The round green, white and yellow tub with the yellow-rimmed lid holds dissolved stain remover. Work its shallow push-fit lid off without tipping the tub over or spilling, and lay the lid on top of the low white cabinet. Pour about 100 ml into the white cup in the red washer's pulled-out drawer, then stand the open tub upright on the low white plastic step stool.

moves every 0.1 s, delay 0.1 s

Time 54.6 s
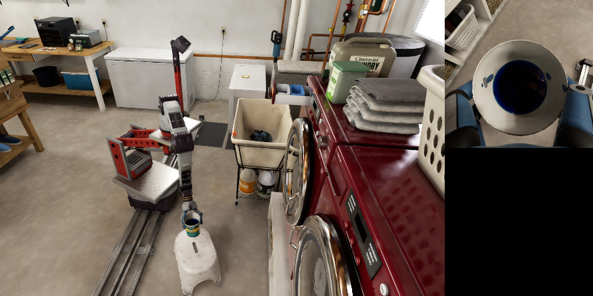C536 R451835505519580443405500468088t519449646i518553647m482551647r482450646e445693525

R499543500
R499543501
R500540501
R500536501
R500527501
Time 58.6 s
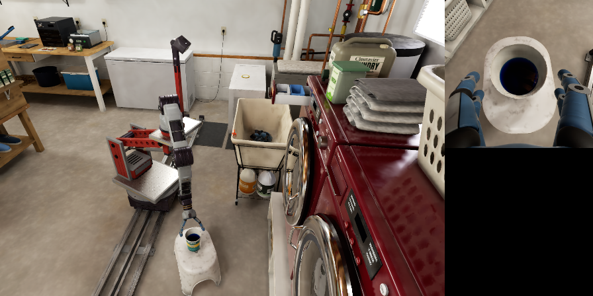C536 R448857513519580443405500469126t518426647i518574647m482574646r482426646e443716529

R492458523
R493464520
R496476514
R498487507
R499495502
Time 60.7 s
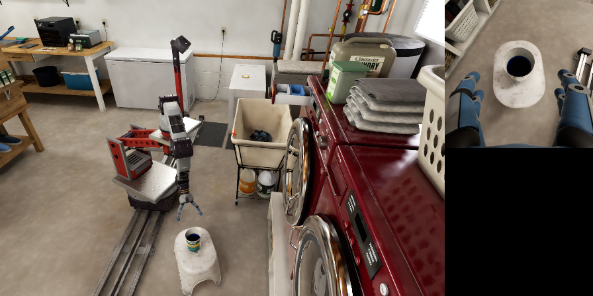C536 R444836525519580443405500469126t518426647i518574647m482574646r482426646e444700526

done
